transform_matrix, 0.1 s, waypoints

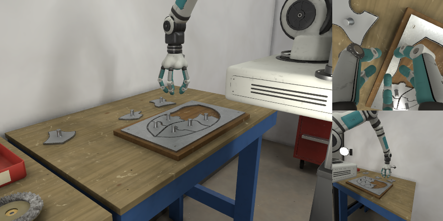R 571 -75 91, 0 0 -100, -85 52 0, 49, tips 0 -32 146, 31 -10 146, 19 26 146, -19 26 147, -31 -10 147. Base. Camera -162 757 380, 65 -69 -32, -73 -68 -1
matrix: -0.520 -0.854 -0.004 0.571 -0.854 0.520 0.002 -0.075 0.000 0.004 -1.000 0.091; gripper: 0.049; thumb: 0.000 -0.032 0.146; index: 0.031 -0.010 0.146; middle: 0.019 0.026 0.146; ring: -0.019 0.026 0.147; little: -0.031 -0.010 0.147
base: 0.000 0.000 0.000

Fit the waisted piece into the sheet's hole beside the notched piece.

matrix: -0.513 -0.859 -0.001 0.648 -0.859 0.513 -0.002 -0.098 0.003 0.000 -1.000 0.091; thumb: 0.000 -0.033 0.147
